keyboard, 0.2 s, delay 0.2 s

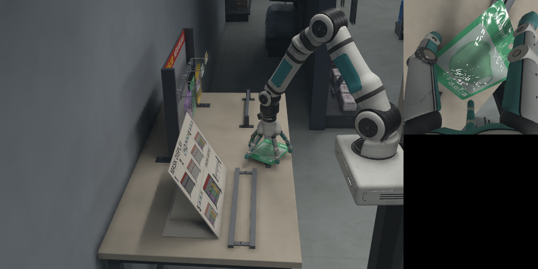R 237 1022 1697, 1 100 0, 79 -1 -62, 158, tips 0 -90 146, 110 -36 132, 53 73 147, -53 72 146, -113 -37 129. Base. Camera 1057, -2 48 88, 100 5 0

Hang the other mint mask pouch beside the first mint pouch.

> f1
